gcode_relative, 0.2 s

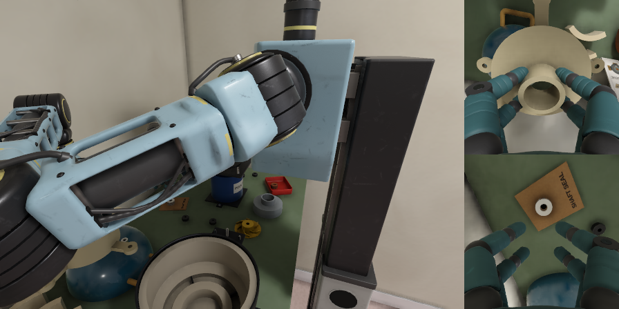R 540 -143 103, 0 0 -100, -99 16 0, 34, tips 18 -26 130, 19 24 130, -19 24 130, -19 -24 130. L 465 244 274, 0 0 -100, -17 99 0, 30, tips 18 23 130, 19 -23 130, -19 -24 130, -19 24 130. Base. Camera 4 523 594, 31 -86 -40, -94 -34 -1

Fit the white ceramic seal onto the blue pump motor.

T1 G91 G1 X-0.4 Y-0.3 Z-17.7 A0.0 B0.0 C0.0 S40.8
T1 M100 (index) 0.0 1.7 0.7
T1 M100 (middle) 0.0 1.9 0.5
T1 M100 (ring) 0.0 -1.7 0.7
T2 G91 G1 X0.0 Y0.0 Z0.0 A0.0 B0.0 C0.0 S14.5
